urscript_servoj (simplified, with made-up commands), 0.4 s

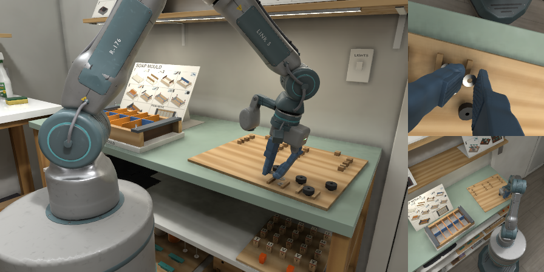R joints 62 25 110 12 54 -50, 288 -389 39, 8 21 -97, 34 91 23, 17. Torso joints 104. Base. Camera -437 -474 359, 89 34 -30, 35 -94 1
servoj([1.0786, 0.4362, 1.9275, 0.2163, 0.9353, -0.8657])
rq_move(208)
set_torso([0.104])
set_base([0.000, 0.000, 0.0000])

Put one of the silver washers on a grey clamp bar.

servoj([1.0662, 0.4036, 1.9415, 0.2158, 0.9519, -0.8500])
rq_move(218)
